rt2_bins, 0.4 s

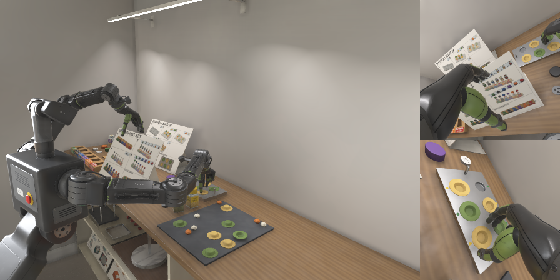R 620 -304 46, 0 0 -100, 92 40 -1, 57, tips 15 11 125, 24 82 125, 6 82 125, -10 41 63, -21 40 56. L 427 -13 317, 0 0 -100, -100 0 0, 96, tips 15 12 123, 21 -106 124, 4 -106 125, -13 -107 122, -28 -104 102. Base. Camera -457 -1135 645, 78 58 -25, 60 -80 3

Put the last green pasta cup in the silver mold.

0 104 74 149 128 126 84 89 128 128 128 128 128 128 128 128 128 128 128 129 128 128 130 128 128 128 128 128 128 0 128 128 128 128 128 128 128 128 128 128 128 128 128 128 128 128 128 128
